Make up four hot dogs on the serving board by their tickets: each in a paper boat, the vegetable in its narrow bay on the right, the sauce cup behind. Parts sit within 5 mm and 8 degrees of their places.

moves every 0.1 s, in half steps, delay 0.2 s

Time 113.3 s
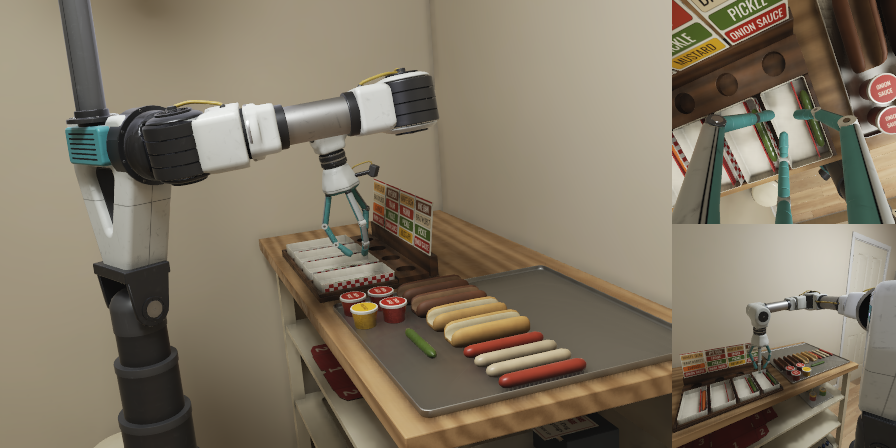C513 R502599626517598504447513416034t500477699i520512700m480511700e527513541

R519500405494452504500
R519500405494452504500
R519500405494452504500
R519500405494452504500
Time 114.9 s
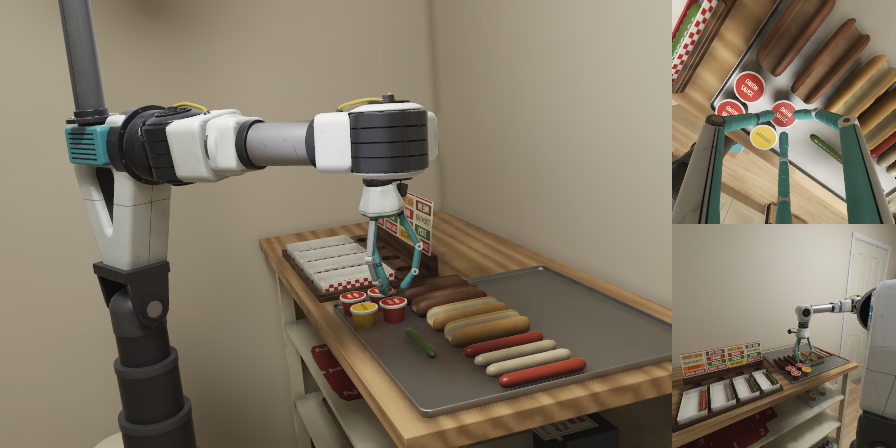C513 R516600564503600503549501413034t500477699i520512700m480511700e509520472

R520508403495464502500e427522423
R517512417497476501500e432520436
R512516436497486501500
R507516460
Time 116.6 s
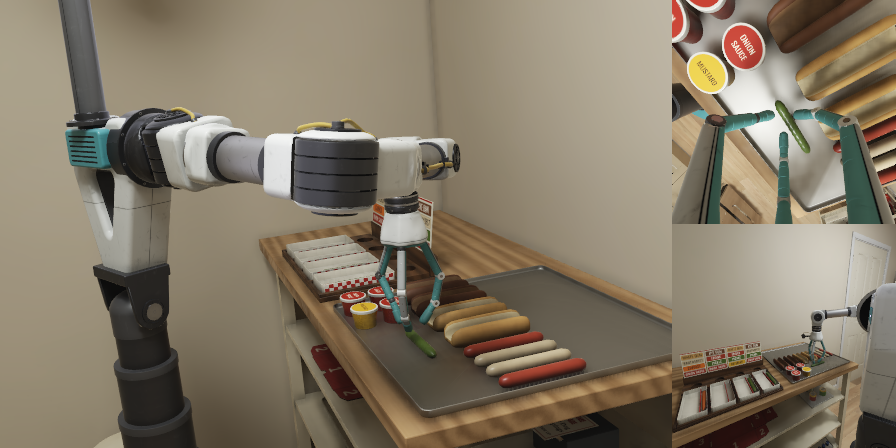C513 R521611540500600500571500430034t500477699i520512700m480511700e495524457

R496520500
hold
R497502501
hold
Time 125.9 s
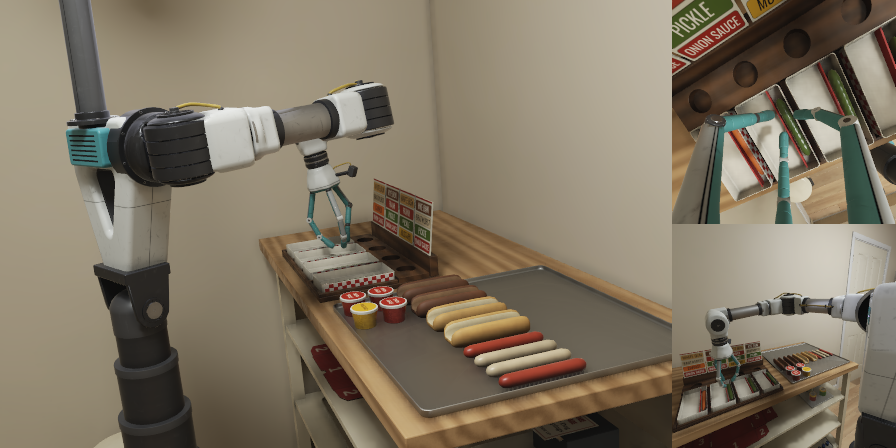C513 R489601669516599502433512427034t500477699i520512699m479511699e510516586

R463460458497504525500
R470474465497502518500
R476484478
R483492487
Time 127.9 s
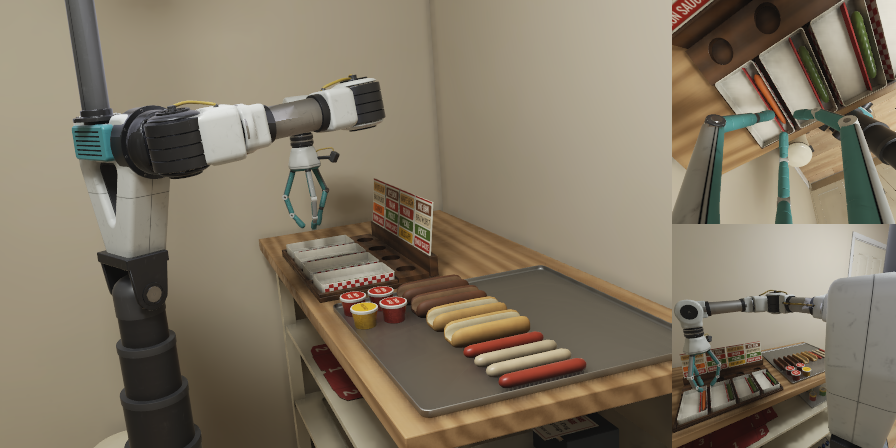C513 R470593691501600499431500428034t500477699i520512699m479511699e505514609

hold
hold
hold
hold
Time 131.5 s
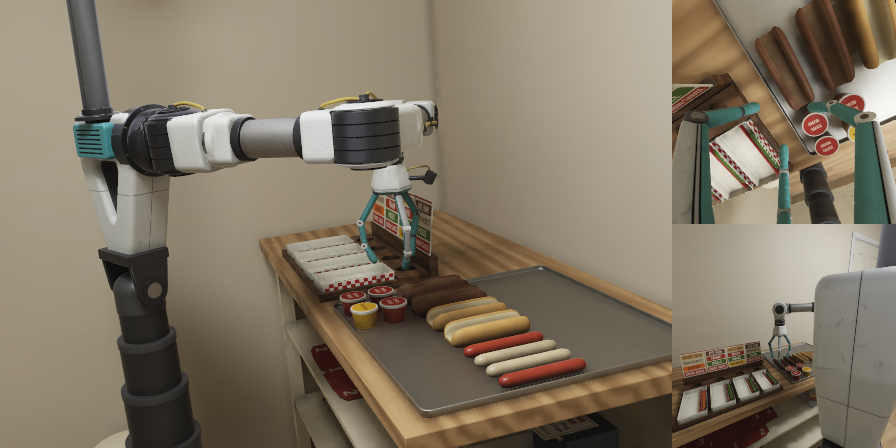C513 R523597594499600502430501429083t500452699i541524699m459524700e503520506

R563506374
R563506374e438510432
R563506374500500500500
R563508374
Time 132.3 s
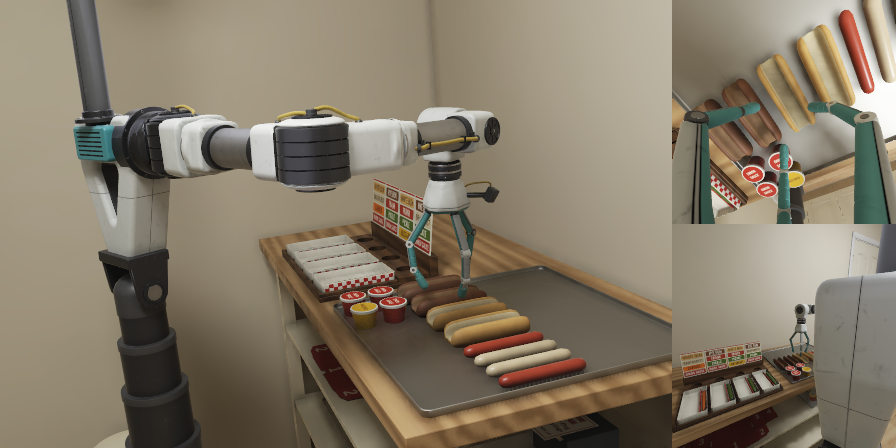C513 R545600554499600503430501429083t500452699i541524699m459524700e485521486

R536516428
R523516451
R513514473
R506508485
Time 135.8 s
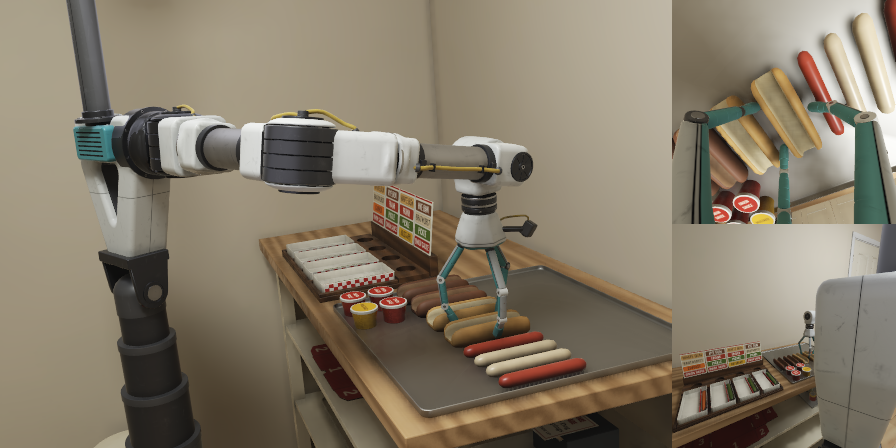C513 R553612538499600503430502429083t500452699i541524699m459524700e482521484

hold
Rt500505500i496498500m504497500
hold
Rt500505500i496498500m504498500
Rt500505500i496498500m505498500
Rt500501500i498499500m502499500
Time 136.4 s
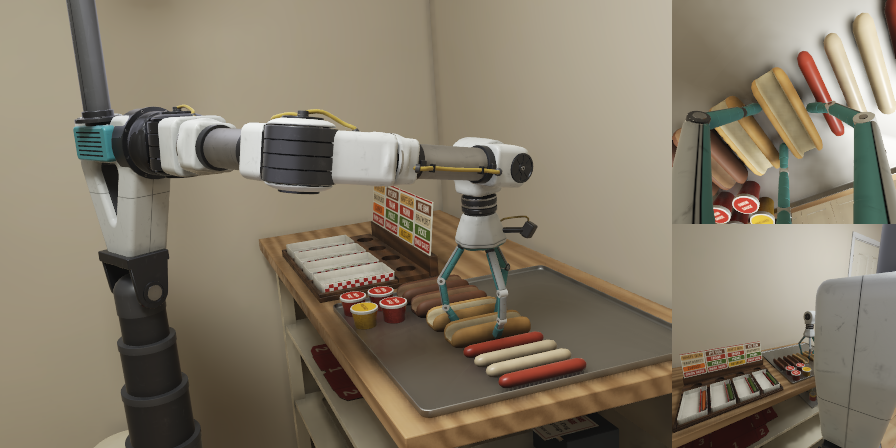C513 R553612538499600504430502429074t500457699i538522699m462521700e482521484

Rt500505499i492495499m507496499
Rt500506499i490494498m508496498
Rt500507499i489494498m509496498
R497490501t500507499i488493498m508498499
R497480501t500506500i489493499
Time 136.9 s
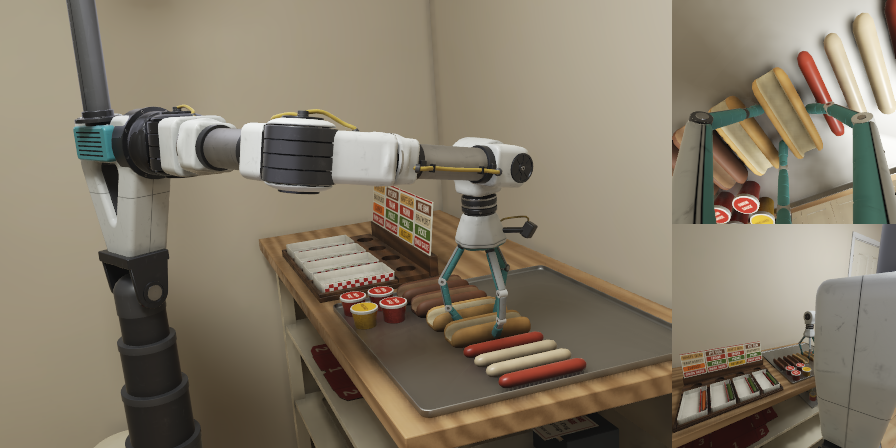C513 R553612538499600504430502429067t500461699i537521699m466518699e482521484

R497466501i490493499
R496452500t500504500m507500500
R496442500i491494499m506501500
R496436500t500502500i493496499m504502500
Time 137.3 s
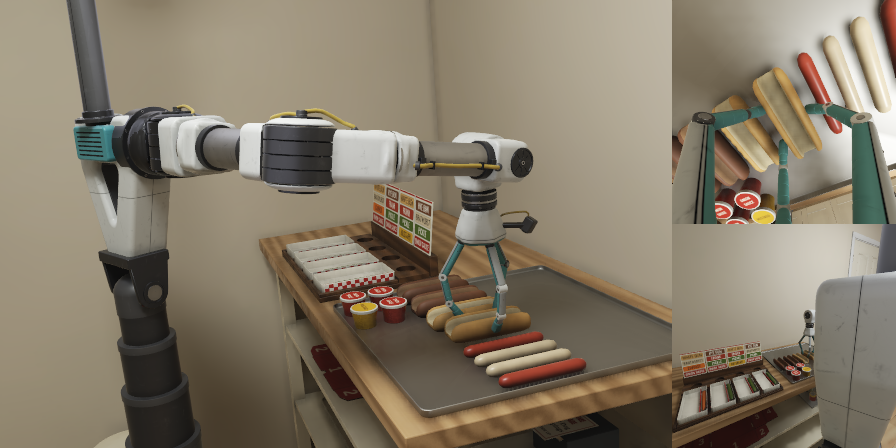C513 R553608538499600504430502429065t500463699i536521699m468518699e482521483

R497446501t500501500i494497500m502499500
R497464501t500499500i496498500m501499500
Rm500500499
Rt500499500i498499500m500501500
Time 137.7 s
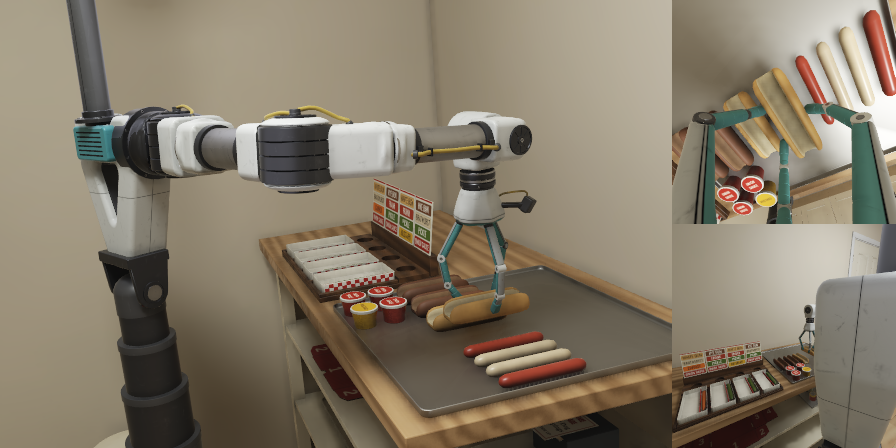C513 R553599538500600504430502429065t500462699i536521700m468518699e481520483

hold
R496496500t500503500i494497499m504499500
R495494502t500505499i491495498m507497499
R488482515
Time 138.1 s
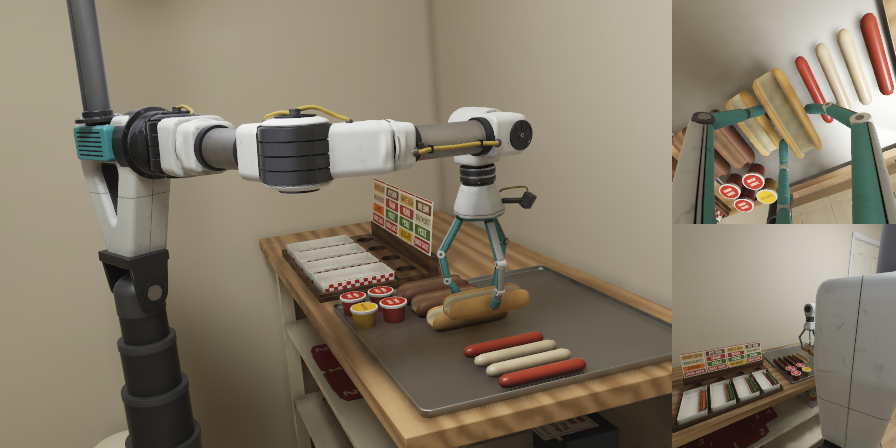C513 R553599538499600504430502429066t500462699i536521700m467518699e481520483

R479470533i492495499m506498499
R464468561t500502500i494496499m504500499
R450474586m503501500e520504514
R436486606t500501500i495497499m502502500e528508521
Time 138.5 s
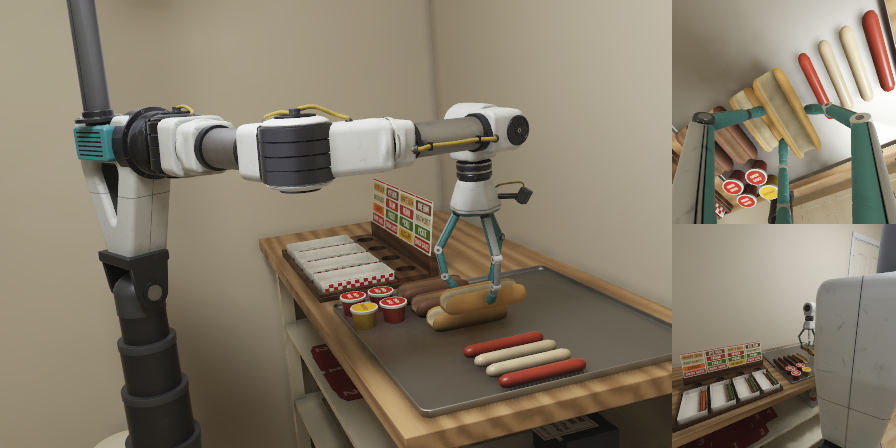C513 R551596543500600504430502429063t500463699i536520699m468517699e482520483

R428492620i496497499
R424496627t500500501i496498500m502501500
R423498629i496498500m501501500
R423500629499498502500
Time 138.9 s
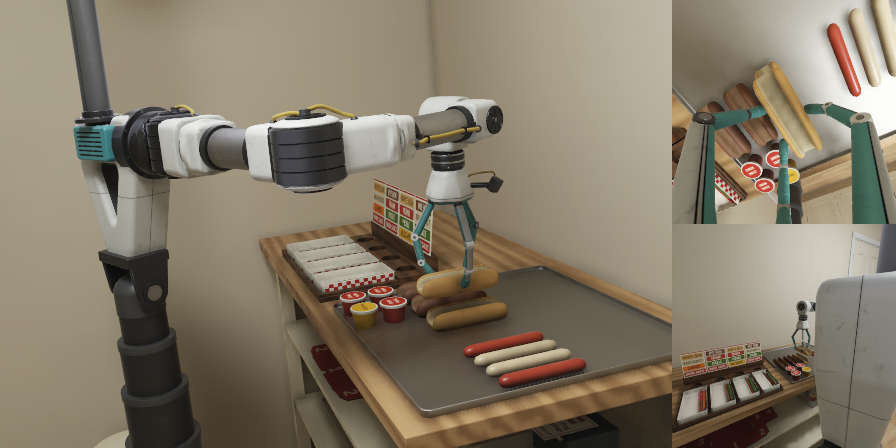C513 R541594561500600503430502429064t500463699i536520699m468518699e487521488

R423500629
R422500631t500500499i497498499m500501500
R424498632500500500500
R423500629
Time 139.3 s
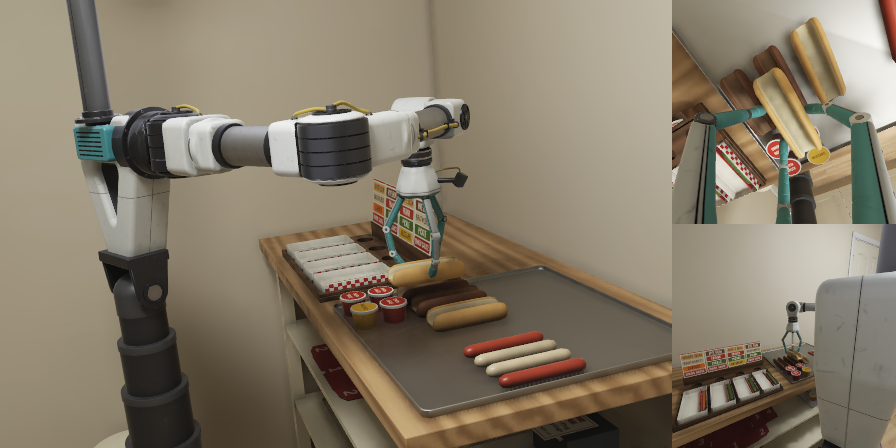C513 R529595582499600502430501428064t500463700i536520700m468518699e497521497

R423500629i497499500e563500593
R423500629
R423498629
R423498629
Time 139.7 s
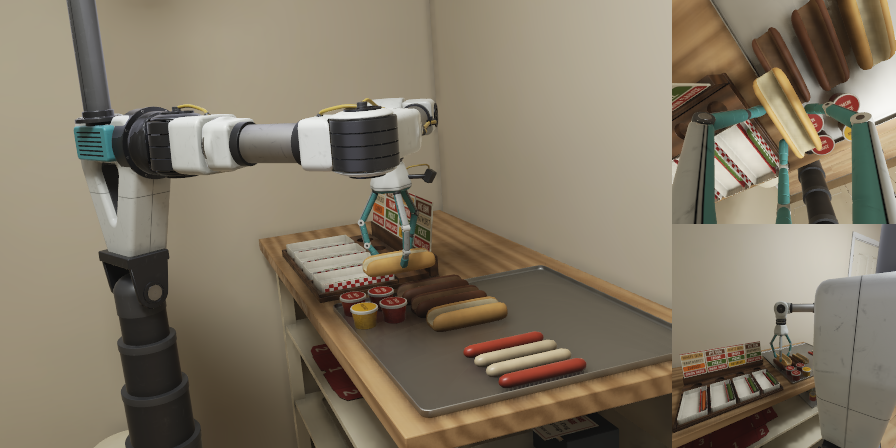C513 R517595603499600502430501428065t500462699i536521700m468518699e508522513

R423500629500500500500i497498500
R422500631
R422500631e533500639
R423500629501500498500e524498640
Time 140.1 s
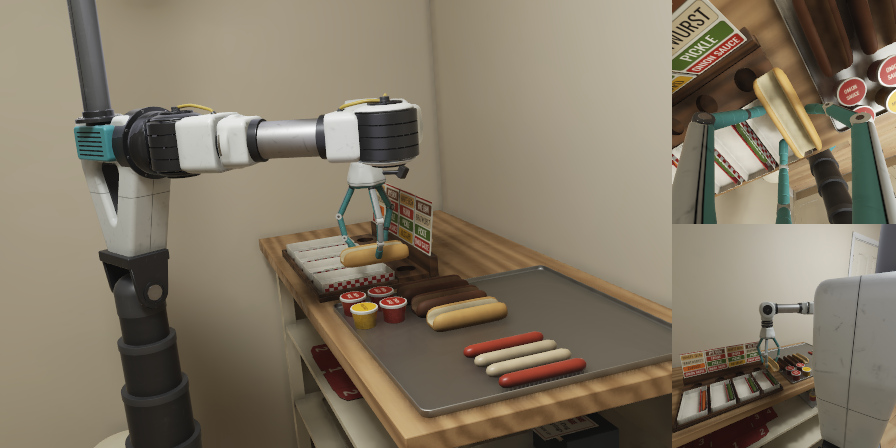C513 R505596624499600502430501428065t500462699i537521700m468518699e516522535

R424502625e514498642
R431508615
R440514601
R455520573
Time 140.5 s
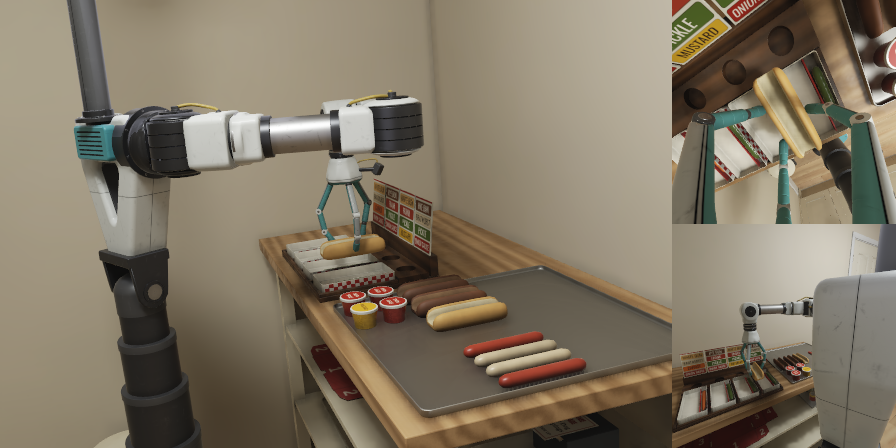C513 R494596645500600501430501428065t500462699i537521700m468518699e520522559

R470524546
R483520523
R491514512
R493506506
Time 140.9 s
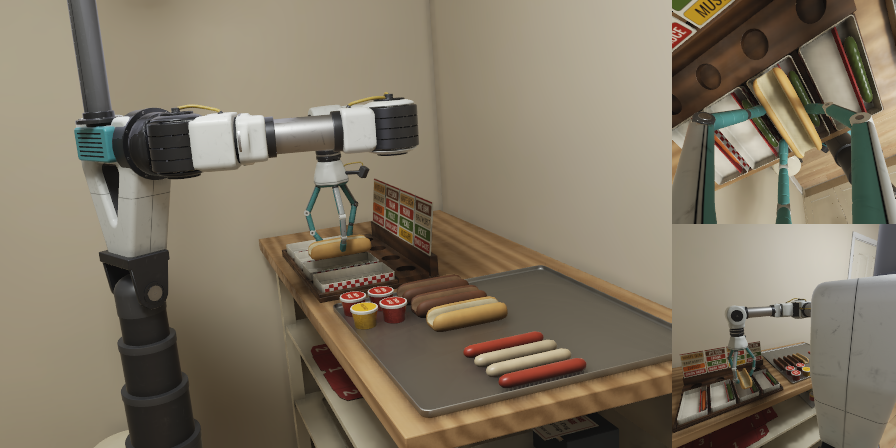C513 R488600655500600502430501428065t500462699i537521700m468518699e519524570

hold
hold
hold
hold
hold
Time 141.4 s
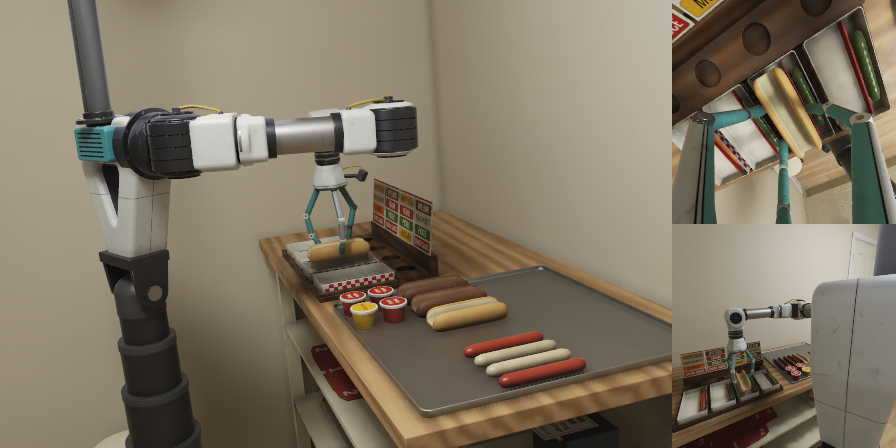C513 R488601655500600502430502428065t500462699i537521700m468518699e519525571

hold
R497514503
R496528505499500502500
R494536504
R495534502
R496522500
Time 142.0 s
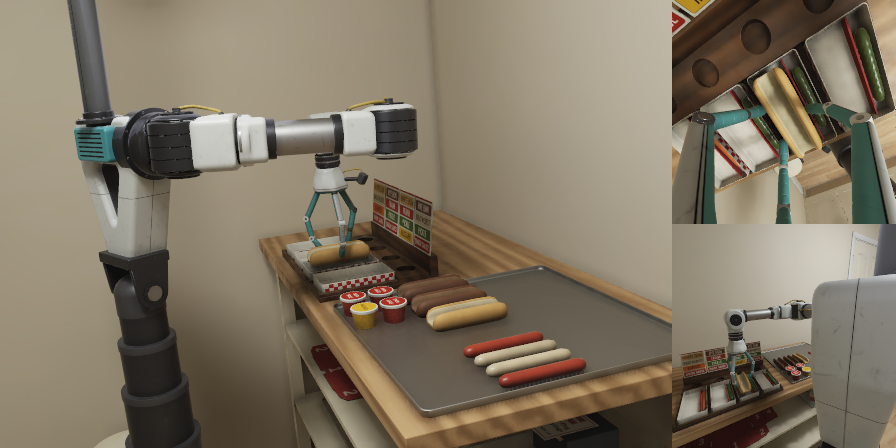C513 R487605656499600502430501428065t500462699i537521700m468518699e519527572

hold
hold
hold
hold
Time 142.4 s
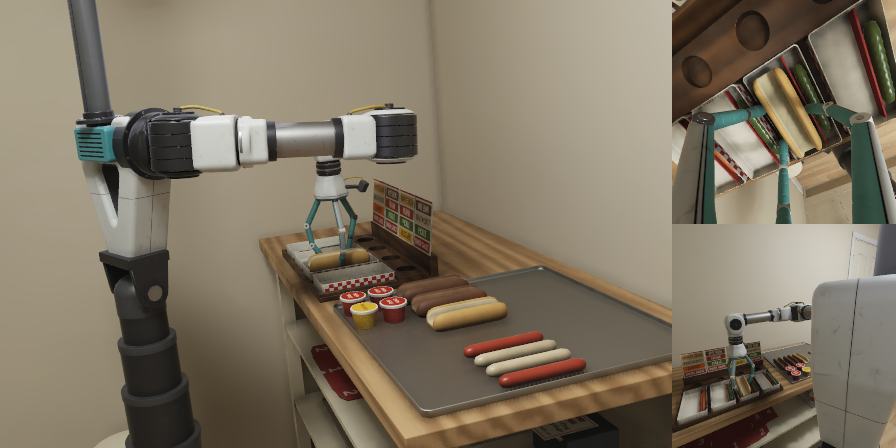C513 R487608656499600502430501428065t500462699i537521700m468518699e519528572

hold
hold
R498498499
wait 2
R498500499i498499500
Ri501500500m501500500
Rt500499500m499501500
Rt500498500i501501500m498501500
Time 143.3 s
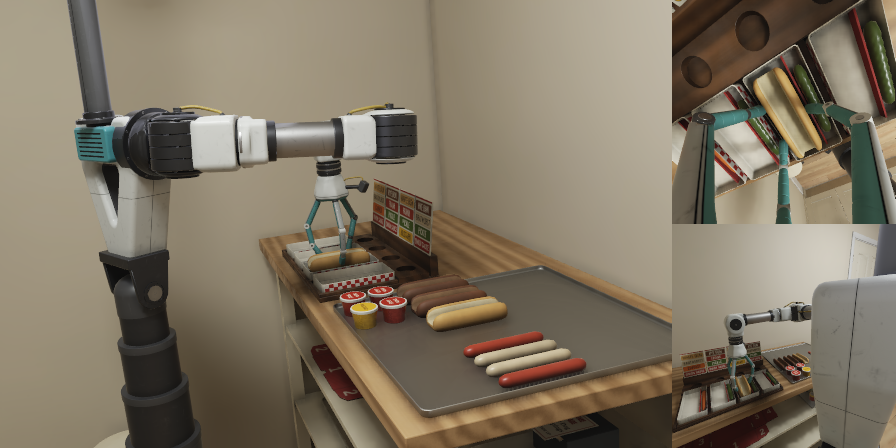C513 R487608656499600502430501428066t500462699i537521700m467518699e519528572

Rt500497500i502501500m497502500
Rt500496500i502502500m497502500
Rt500491500i506503499m491506500
Rt500491500i503502499m490507500
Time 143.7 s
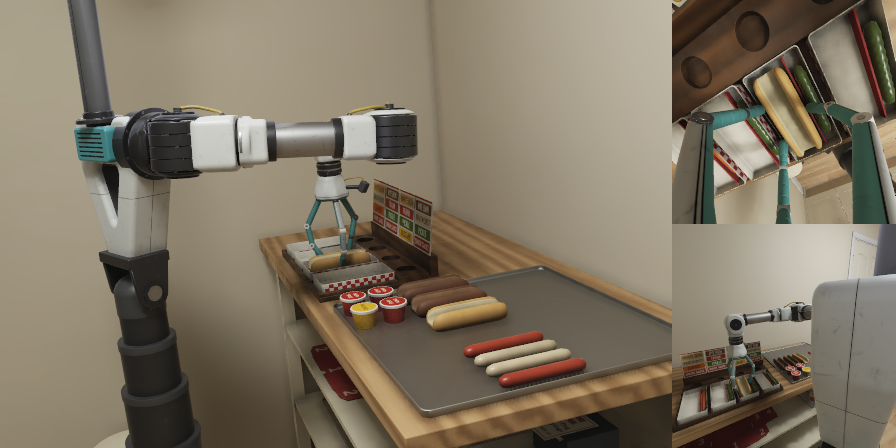C513 R487608656499600502430501428071t500459699i539523700m466519699e519528572

Rt500492501i501500500m490507501
Rt500498501
R496488500t500501500m500501500
R496470500t500503500i499500500m503498500
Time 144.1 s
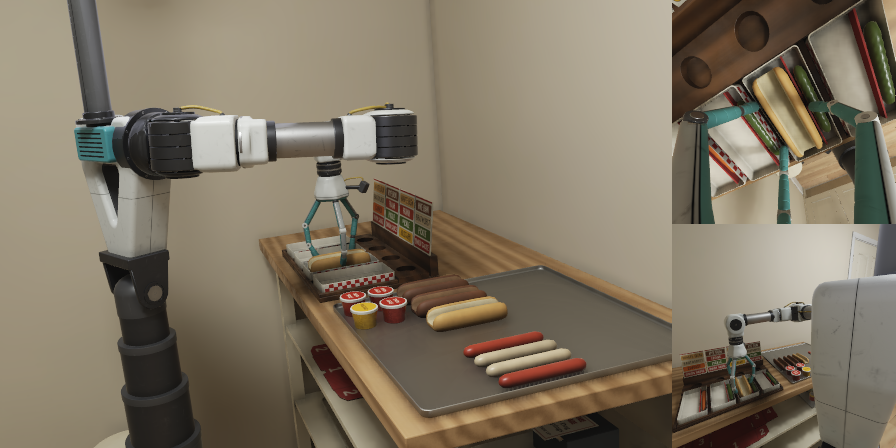C513 R487608656499600502430501428088t500449700i542524700m455526700e519528572

R503452493m504498500
R513438477
R527442451m501499500
R545456421e503478407
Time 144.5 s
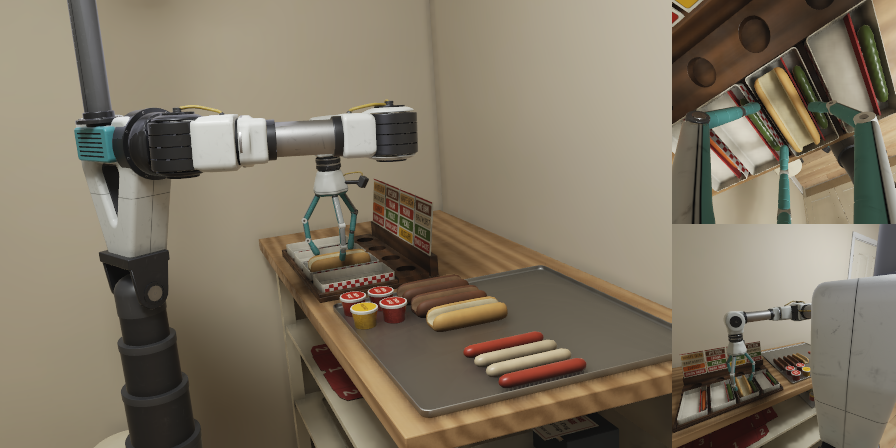C513 R488602655499600502430501428084t500452700i542524700m458525700e519526570

R558474398e500484376
R567486386e493490367
R571496381e486496358
R571500381
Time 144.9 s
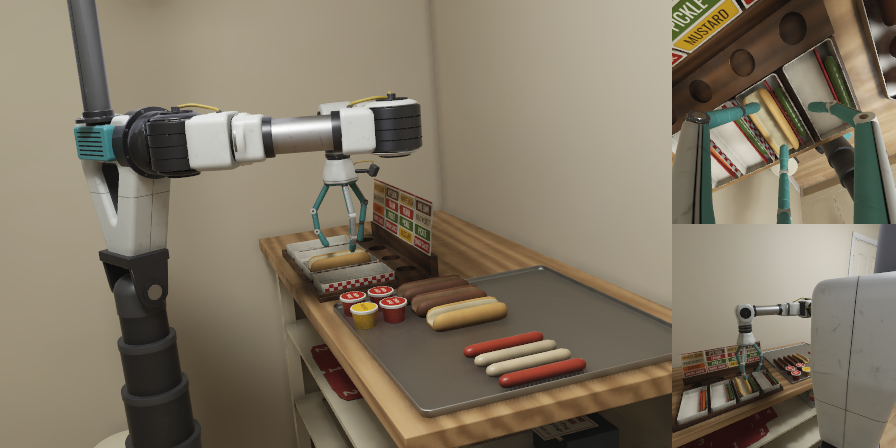C513 R497597641499600502430501428083t500452700i542524700m458524700e520523553

R571500381
R569500381
R569500381
R569500381
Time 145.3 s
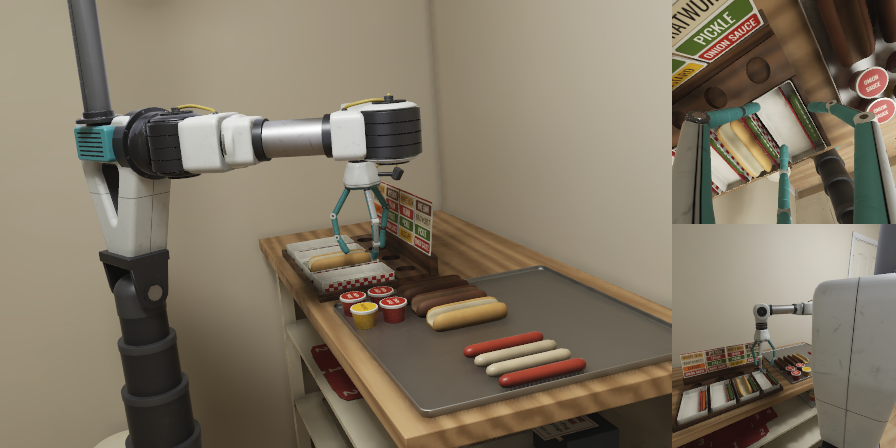C513 R509597621499600502430501428083t500452700i542524700m458524700e515523531

R571500381
R571498381
R571500381
R571500381
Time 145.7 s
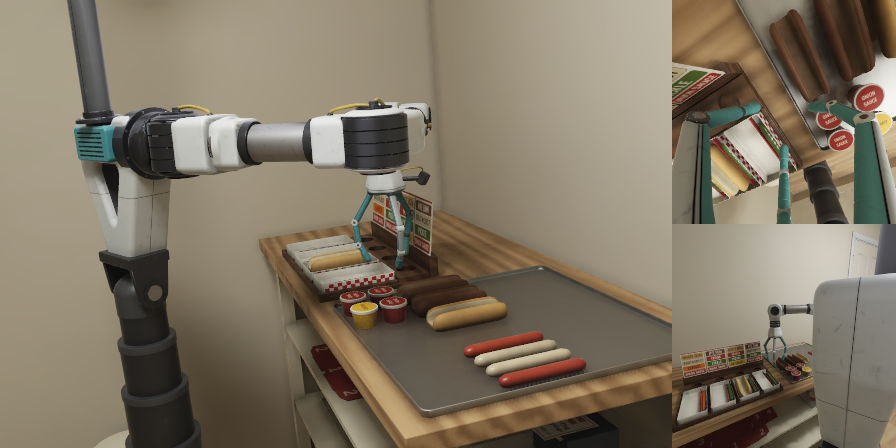C513 R521598602499600502430501428083t500452700i542524700m458524700e507523513

R571500381501502498500
R571498381
R568500383
R568502384500500500500
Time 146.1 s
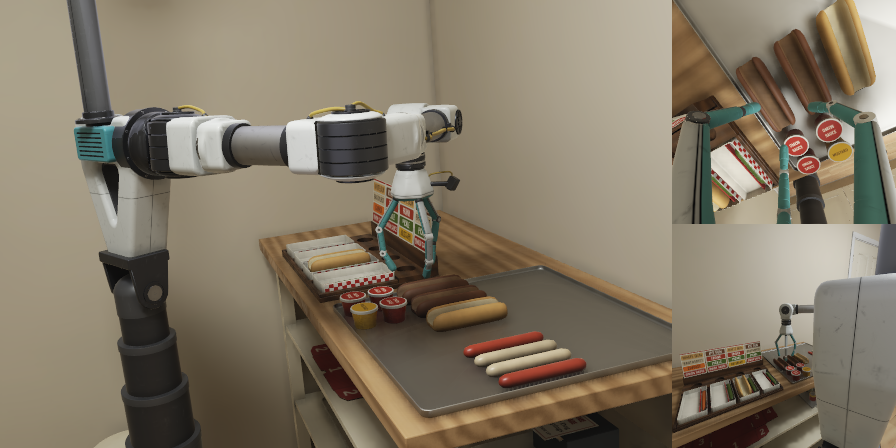C513 R533598583499600503430501429083t500452700i542524700m458524700e498522499

R565506392
R559512402
R544520425
R528524449
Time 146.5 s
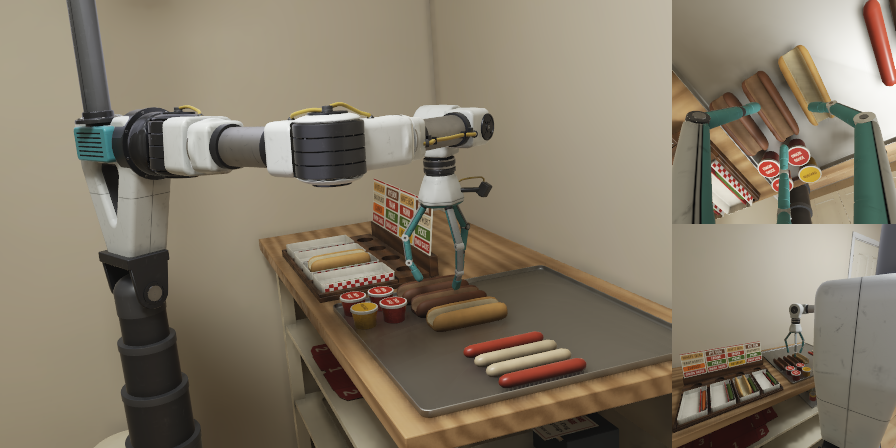C513 R544599565499600503430501429083t500452700i542524700m458524700e491521491

R515524472
R506518485
R500510494
R499502497
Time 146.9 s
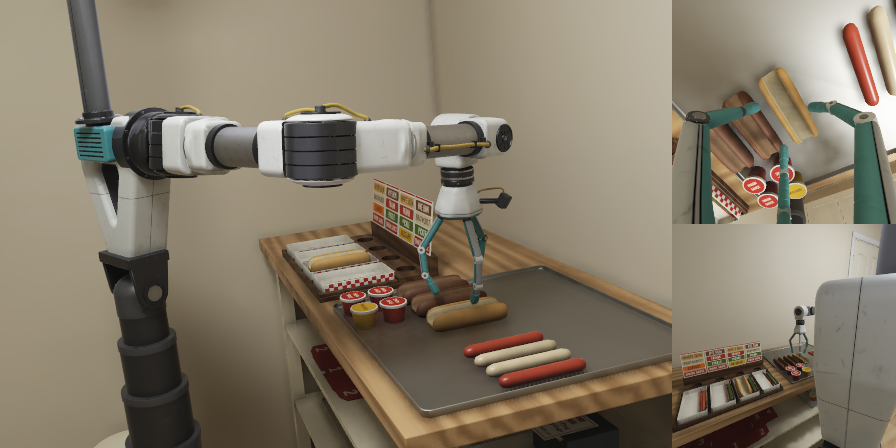C513 R548604558499600503430501429083t500452700i542524700m458524700e489521490

R498500499
hold
hold
hold
hold
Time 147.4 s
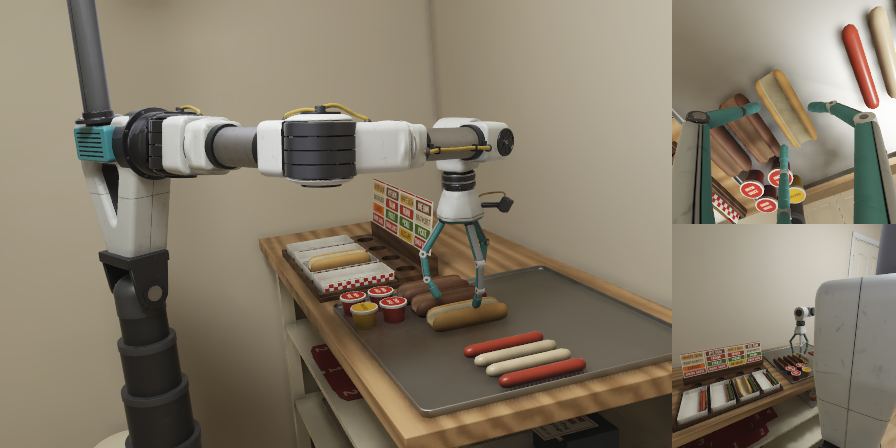C513 R548604557499600503430501429083t500452700i542524700m458524700e489521490

hold
hold
R497494501
hold
hold
R496496500
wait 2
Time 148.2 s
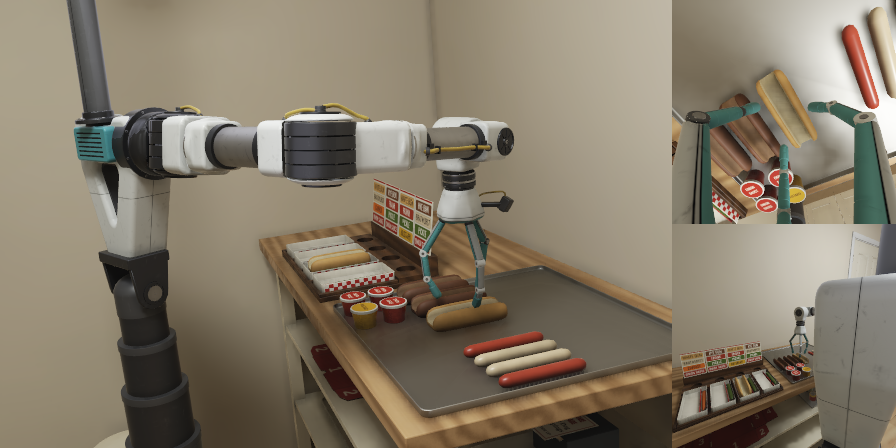C513 R548604558499600503430501429083t500452700i542524700m458524700e489521490

R496510500
R496520500
R496530500
R496532500
R496530500
R496524500
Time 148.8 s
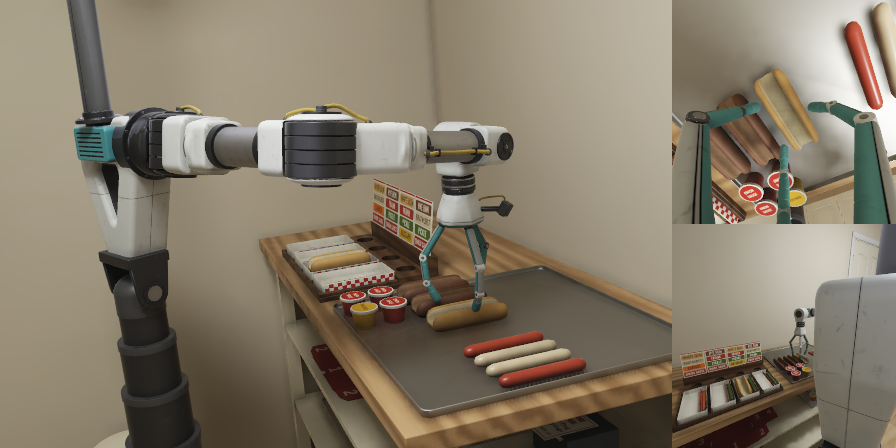C513 R548608558499600503430501429083t500452700i542524700m458524700e489521490

hold
hold
R498500499
hold
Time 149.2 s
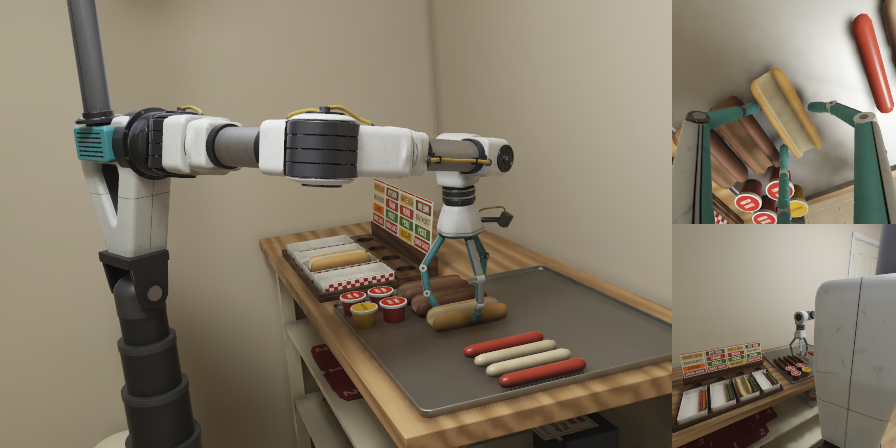C513 R548612558499600503430501429083t500452700i542524700m458524700e490521490

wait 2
Rt500505500i496497500m504498500
hold
Rt500505500i496498500m504497500
Rt500505500i495498500m504497500
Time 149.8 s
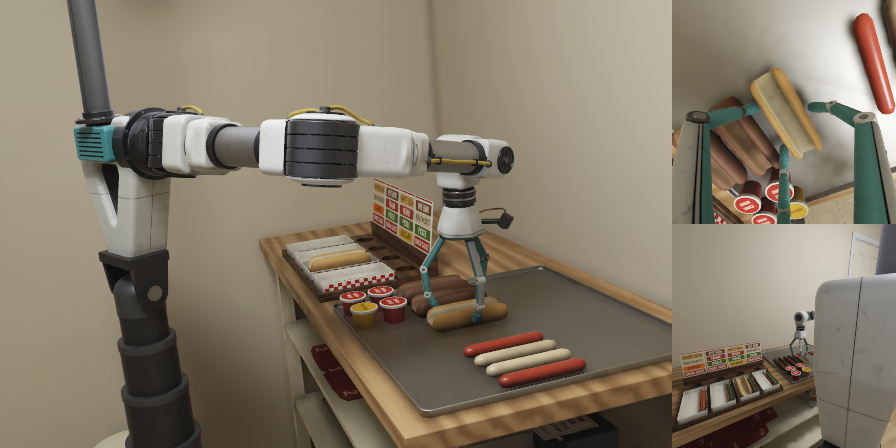C513 R548612558499600503430501429078t500455700i540523700m460523700e490521490

Ri499500500m504498500
Rt500502499i497498499
Rt500505498i491494498m508497498
Rt500506499i489492498m508496498
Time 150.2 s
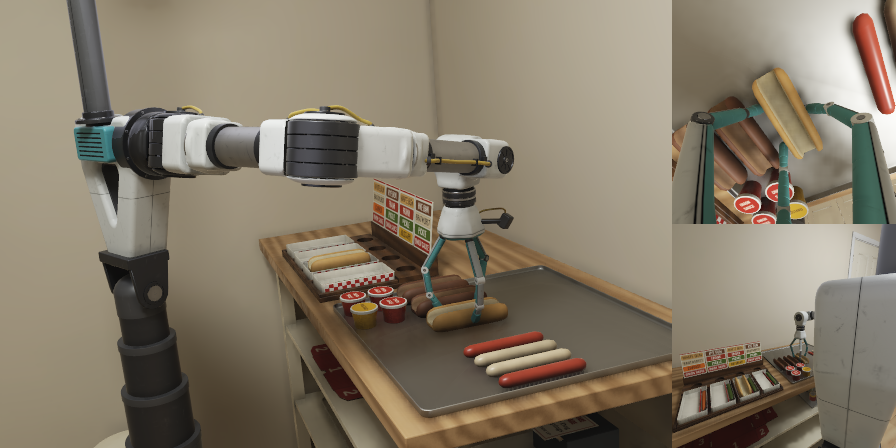C513 R548612558499600503430501429072t500459700i538523700m463521700e490521490

R496490500t500507499i489492498m508496498
R496478500i488492499m506498500
R496460500i490493499m506500500
R496442500
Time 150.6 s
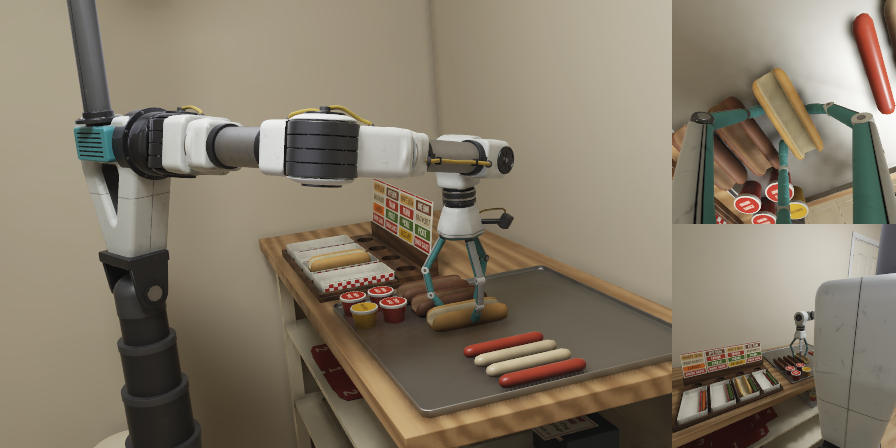C513 R548612557499600503430501429066t500462699i537521699m467518698e490521490

R496430500
R497424501
R497438501t500504500i492495499m505497499
R497460501t500503500i493496499m504498499
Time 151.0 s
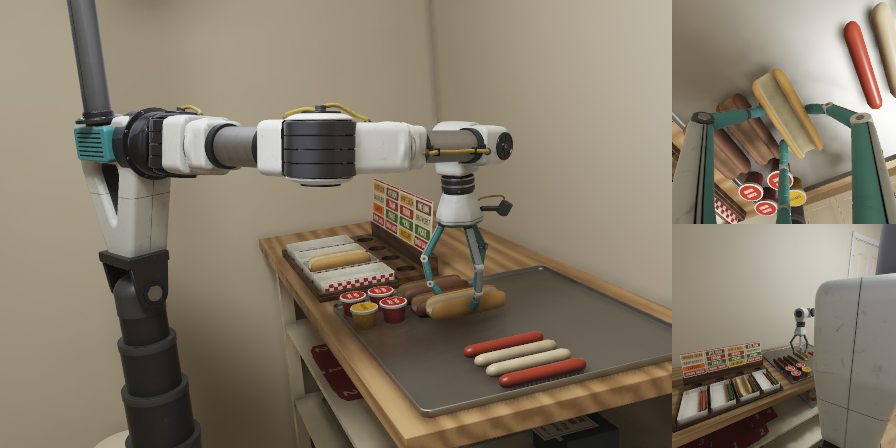C513 R548603557499600503430501429065t500463699i536521700m467519699e489520489

Rt500502500i494497499m502499500e499508497
Rt500501500i496497499m500502500
Rt500499500i497498499m499502500
Ri498498499m500503500
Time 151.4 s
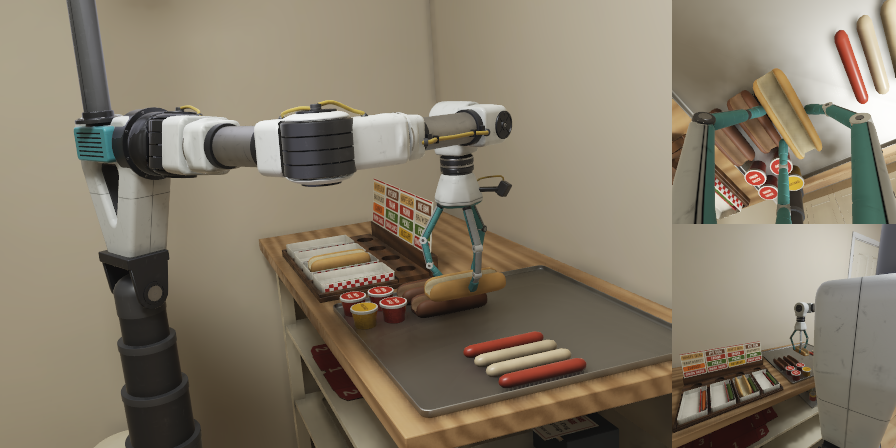C513 R548597558499600503430501429064t500463699i535521700m468517699e489520489

Ri499498500m500502500
R495494502t500503500i495496500m504500500
R487482512t500505499i492495499m506498499
R475468527i491495498m506497499
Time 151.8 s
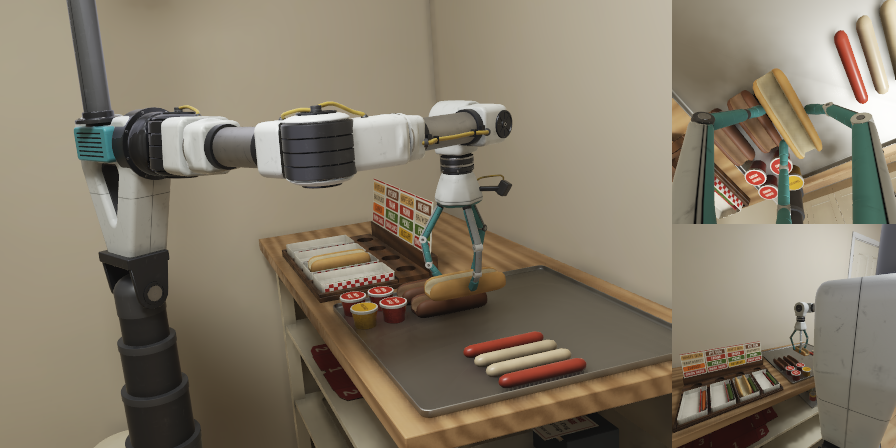C513 R548597558499600503430501429066t500462699i536521699m467519699e489521489

R453466551t500503500i493496499m503498500
R434472573t500501500i495497499m501500500
R418484593t500499500i497498499m500502500
R407494604t500499500i498498500m500503500
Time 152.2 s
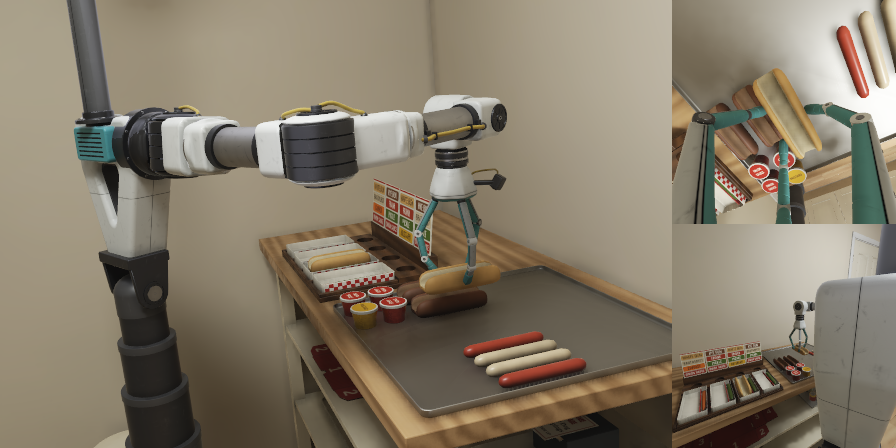C513 R544593562499600503430501429063t500463699i535521699m468517699e490520490

R406498612500498500500i499499500m500503500
R406500616i498498500m501501500
R411500620t500502500i495497499m502499500e558504567
R416500624500500500500t500503500i493496499m503498500e562500579
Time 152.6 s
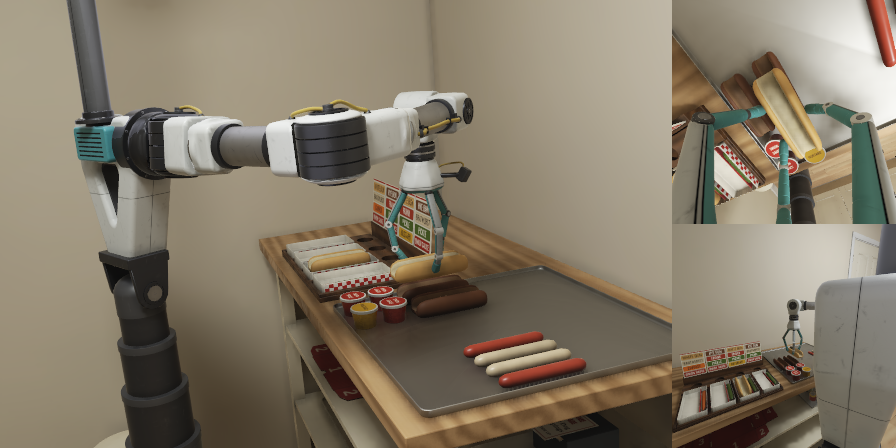C513 R530592579500600502430501428066t500462699i536521699m467519699e496521497

R421500628e565498593
R425500630t500504500m504499500e565496606
R429500631t500503500m503501500e561500615
R432498633t500501500i495497500m502502500
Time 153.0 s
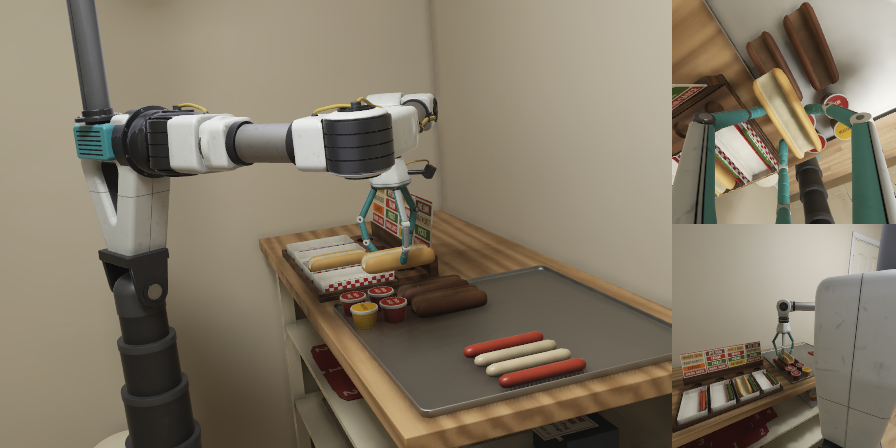C513 R517593599500600502430501428064t500463699i536520699m467517699e507521513

R436498634i496497500
R439498637501500498500i497497500m501501500
R441498638t500500499
R441498638t500499500i497498500m500501500
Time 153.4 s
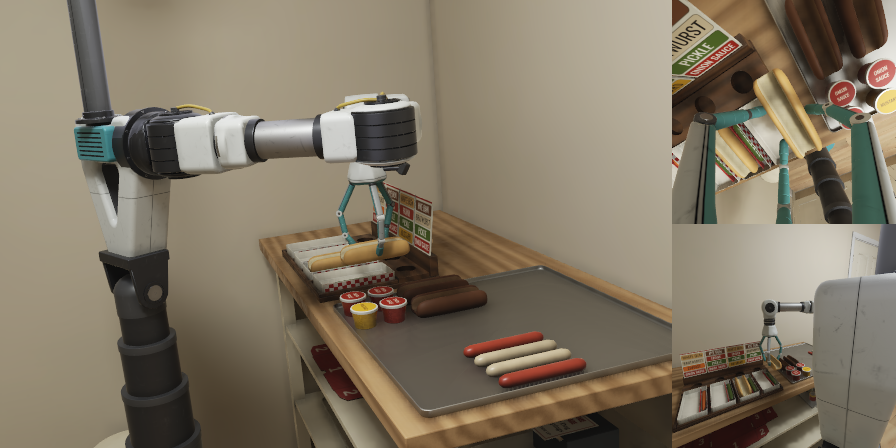C513 R507593621500600502430501428064t500463699i536521700m468518699e516522535

R441500638e514500642
R442500636e504498647
R442500636t500501500m500501500
R442500636
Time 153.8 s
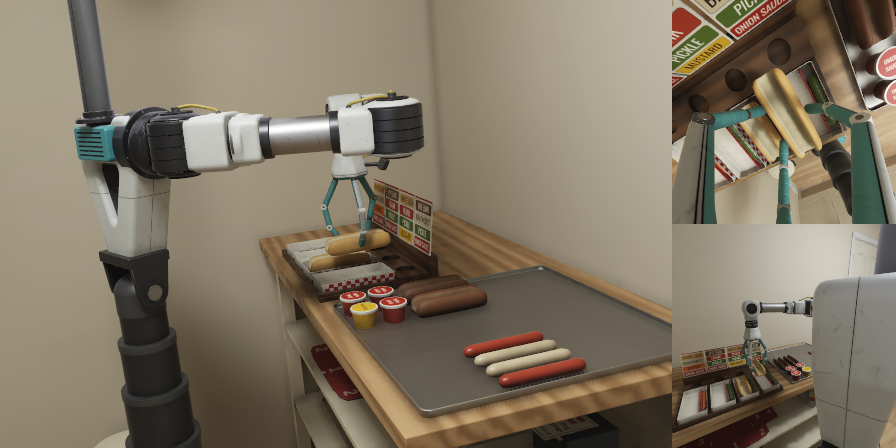C513 R498593643500600502430501428065t500462699i536520700m467518699e520522560

R443498639
R443496639501500498500
R443498639i497498499
R442498636
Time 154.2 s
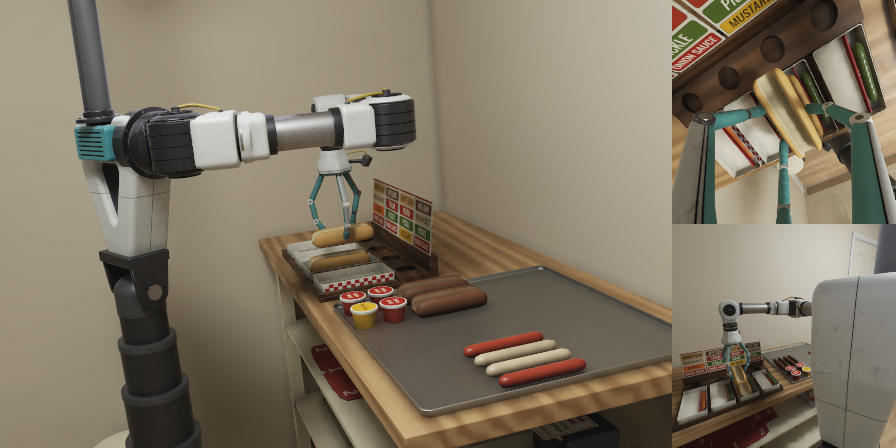C513 R489594666500600501430501428065t500463699i536521700m467518699e517522584

R442500636
R443504632
R450512620
R456522603
